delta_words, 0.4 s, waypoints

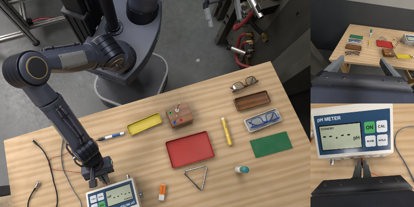R -202 991 -42, 15 87 -47, -95 0 -30, 5. L 272 781 557, 27 47 -84, -95 -2 -32, 110. Camera 1022, 0 96 27, 100 0 0

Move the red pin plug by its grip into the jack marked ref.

R left 3 up 1 away 20 tipaway 0 close 4 L right 0 tipaway 0
